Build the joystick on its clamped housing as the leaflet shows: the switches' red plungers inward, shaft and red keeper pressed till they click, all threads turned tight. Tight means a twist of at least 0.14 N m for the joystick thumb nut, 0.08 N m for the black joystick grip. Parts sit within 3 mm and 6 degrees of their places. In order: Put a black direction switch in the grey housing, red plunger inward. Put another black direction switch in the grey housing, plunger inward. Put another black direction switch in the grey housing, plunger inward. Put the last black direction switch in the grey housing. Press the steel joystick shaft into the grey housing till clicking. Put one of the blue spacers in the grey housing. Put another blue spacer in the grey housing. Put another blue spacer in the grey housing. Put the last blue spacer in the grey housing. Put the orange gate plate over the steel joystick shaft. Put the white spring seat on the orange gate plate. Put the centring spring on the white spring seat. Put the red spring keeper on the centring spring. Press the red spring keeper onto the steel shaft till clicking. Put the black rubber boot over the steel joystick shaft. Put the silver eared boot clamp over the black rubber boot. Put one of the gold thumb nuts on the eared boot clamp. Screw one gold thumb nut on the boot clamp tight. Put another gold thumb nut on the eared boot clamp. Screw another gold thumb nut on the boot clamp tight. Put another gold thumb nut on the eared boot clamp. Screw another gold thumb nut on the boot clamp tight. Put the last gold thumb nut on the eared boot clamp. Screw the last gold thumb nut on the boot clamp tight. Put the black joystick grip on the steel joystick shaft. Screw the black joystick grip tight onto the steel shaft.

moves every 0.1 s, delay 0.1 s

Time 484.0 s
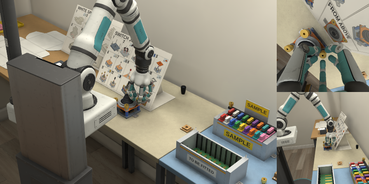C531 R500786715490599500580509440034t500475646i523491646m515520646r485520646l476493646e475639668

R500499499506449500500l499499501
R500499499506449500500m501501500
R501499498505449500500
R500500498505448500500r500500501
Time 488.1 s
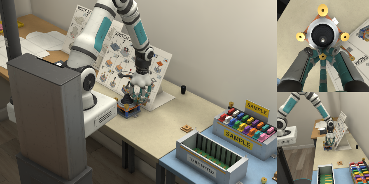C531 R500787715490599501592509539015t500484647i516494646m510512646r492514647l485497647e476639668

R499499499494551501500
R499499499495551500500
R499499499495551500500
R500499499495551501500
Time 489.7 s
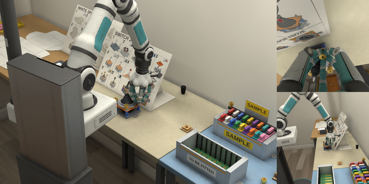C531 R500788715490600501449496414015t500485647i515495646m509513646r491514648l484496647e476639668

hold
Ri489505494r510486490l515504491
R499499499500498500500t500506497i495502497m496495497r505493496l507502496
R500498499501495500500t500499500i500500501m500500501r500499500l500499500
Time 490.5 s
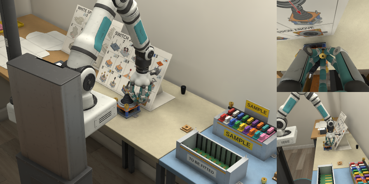C531 R500786715489599500484499401020t500482648i517495646m510515647r490515648l482495648e476639668

R500498499505451500500t500495499i505498500m503503499r497505499l495499499
R500499499505450500500r497503499l496498499
R500499498506450500500t500497500m502502500l497498500
R500500498506450500500i501499501r499500500
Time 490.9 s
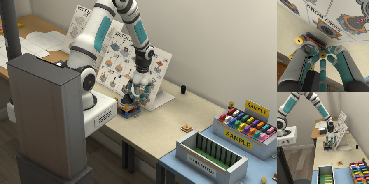C531 R500786715489599500555506417028t500478647i521494646m512518646r487518647l479494647e475639668

R501499499506450499500t500501500
R500499499505449500500i499500500l501500500
R500499499505449500500
R500500499506450500500i499500500
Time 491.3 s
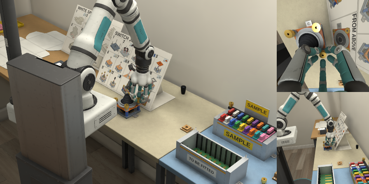C531 R500786715489599500597510480027t500478647i521493647m512517646r487518647l479493647e475639668

R500499498506450500500
R500499498505450500500
R500499499505450499500
R500499499505450500500
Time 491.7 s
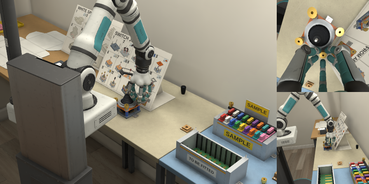C531 R500786715490599500584509553027t500479647i520493647m512517646r487518647l480493647e475639668

R500499499505450500500
R501499499506450500500
R500499499506449500500
R500500498505449500500
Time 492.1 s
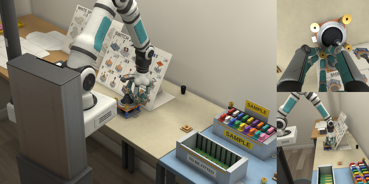C531 R501786715489599501523502597027t500479647i520494646m512517646r487518647l480493647e476639668

R500500498505450499500
R500499499506450499500
R500499499506450500500
R500499499505450500500
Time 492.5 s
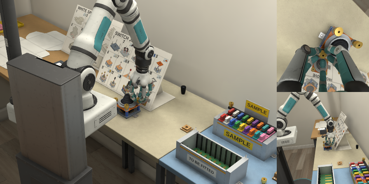C531 R500786715490599501458495591027t500479647i520493647m512517646r487518647l480493647e475639668

R500499499505450500500
R500501499505454500500
R499504498504462500500m503500501
R499504498503475499500
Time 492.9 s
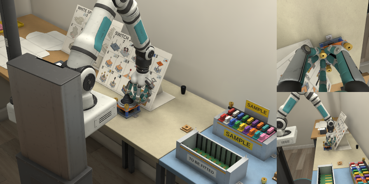C531 R500787715489599500407490535027t500479647i520493647m512517646r487518647l480493647e476639668

hold
R500499499500498500500
hold
Rm499500500r501499500
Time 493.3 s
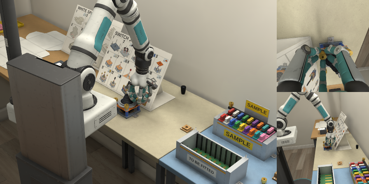C531 R500788715489599500404490526027t500479647i520493647m513517647r487518647l480493647e476640669

Rt500504500i496501500m497497500r503496500l504501500
R500499499500502500500t500505500i495502500m496496500r503495500l505502500
R500499499500505500500t500505500i495502500m497496500r504495500l505502500
R500499499500508500500i495502500m497495500r504495500l505502500
R500499499499516500500t500502499i498501499m499498499r501498499l502501499
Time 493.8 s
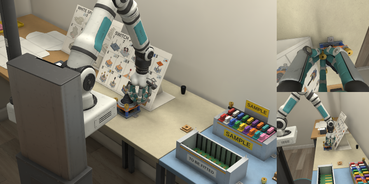C531 R500788715490599500405490531019t500482647i516495647m510514647r490514648l483495647e476640668

R500500499497527500500t500505497i493502496m495494496r504494496l507502496
R500500498496537500500t500509495i488504493m492491493r506489492l512503493
R500499498495546500500t500511494i486505491m491488491r508487491l514503491
R500499499495551500500i487506492m490490492
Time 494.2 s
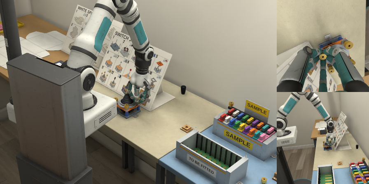C531 R500788715490599500429492570017t500483646i515494647m510513647r491514647l484496647e476640669

R500499499495552500500r506487492l514502492
R500499498495552501500
R500499498495552501500
R500499498494552501500
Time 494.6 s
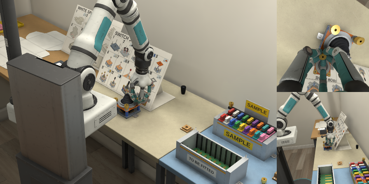C531 R500788715490599501500499600016t500483646i514494646m509512646r492513646l485495646e476640668

R500498498494552501500
R500498498494552500500
R500499498494553500500
R500498498495553500500i488507492r505487493l513502493
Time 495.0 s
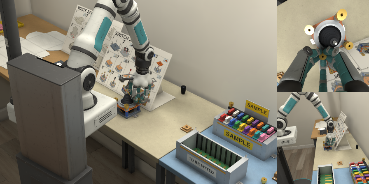C531 R500788715490599500571507570016t500483647i515494646m509512646r492513646l485495646e476640669

R500498498495552501500
R500499498495552501500
R499499498494552501500
R499498498494552501500m493491494r505488493
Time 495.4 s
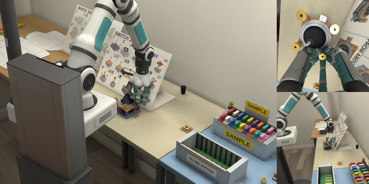C531 R500788715490599501599510498016t500483647i515495646m508512646r491512646l485494646e476640669

R499499498494552501500
R499498498495552500500
R499498498495552500500
R499499498495552501500m495490494l514505492
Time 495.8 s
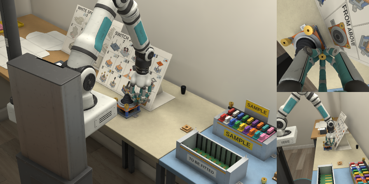C531 R500788715490600501568507427016t500483647i514495646m508513646r490512646l484494647e476640668

R499499499494552501500
R499498499494553501500
R499499499495553501500
R499499499495547500500i489505493
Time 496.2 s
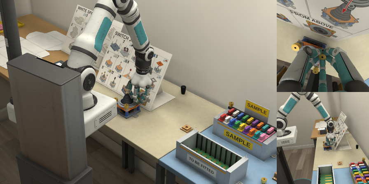C531 R500788715490599500505501400016t500483647i514495646m508513646r490513646l484494647e476640669

R499498499496538500500
R499498499498524500500
R499498499499510501500
hold
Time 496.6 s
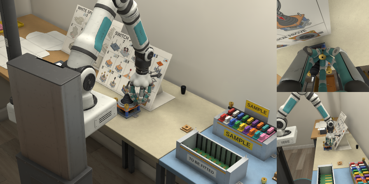C531 R500788715490600500449495414016t500483647i514495645m508513646r490513646l484494647e476640669

hold
R500497499501497500500t500507496i492503496m496493496r505491495l511503494
R500496499501492500500t500502499i498501499m499498499r501497499l503501499
R500495499502482500500t500499500i501500500m501500500r500501500l499500500
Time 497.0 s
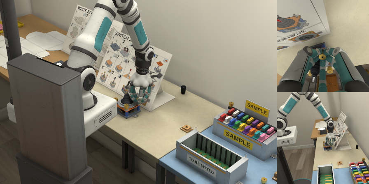C531 R500788715490599500451495413017t500483647i514495646m508513646r490513647l484494647e476640668

R500494499503470500500m501500500
R501495499505459500500i500500499m500500499r500501499l499500499
R501497499505452500500t500499499i500499499m500500499r499501499l499500499
R500499499505449500500t500497500i502498500m502502500r498503500l497500500
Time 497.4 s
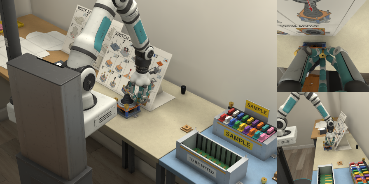C531 R500786715490599501500500400019t500482647i517495646m509514646r489514646l483493647e475639668

R500500499505449500500i502498500
R500500499506449500500
R500499499506449500500i501500500m501501500l498499500
R500499498505449500500i501500501m501501500l499500500
